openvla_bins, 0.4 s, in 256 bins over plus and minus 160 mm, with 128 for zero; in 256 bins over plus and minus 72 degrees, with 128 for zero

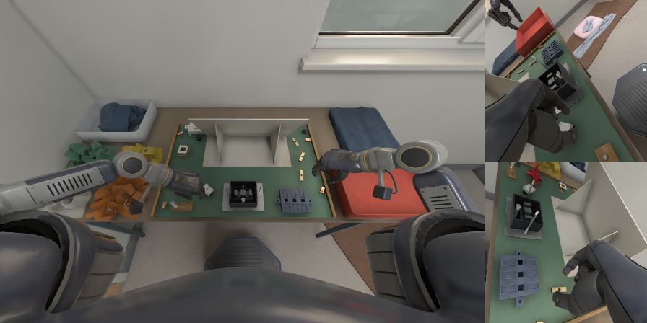R 267 53 540, 0 53 85, -82 -49 30, 18, tips 15 24 125, 16 70 126, 6 43 74, -10 40 66, -21 39 59. L -170 128 577, 1 53 85, -100 1 1, 14, tips 15 -27 124, 15 -67 126, 7 -44 74, -10 -40 66, -22 -39 60. Base. Head 0 58. Camera 1473, 0 -53 -85

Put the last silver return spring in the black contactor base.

128 128 128 128 128 128 46 128 128 128 128 128 128 128 128 128 128 128 128 128 128 128 60 134 133 128 128 128 37 128 128 128 128 128 128 128 128 128 128 128 128 128 128 128 128 128 128 128 128
